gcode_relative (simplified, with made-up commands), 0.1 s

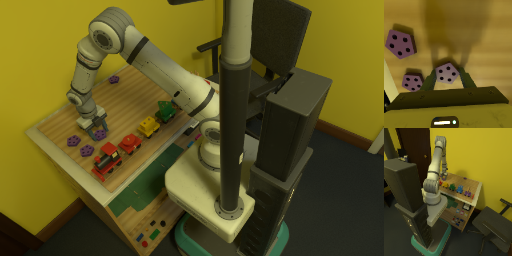R 573 179 783, 0 0 -100, 5 -100 0, 55. Base. Camera -268 459 1620, 47 -48 -74, -77 -63 -9

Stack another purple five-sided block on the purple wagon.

G91 G1 X0.0 Y-0.4 Z3.4 A0.0 B0.0 C0.0 S45.5
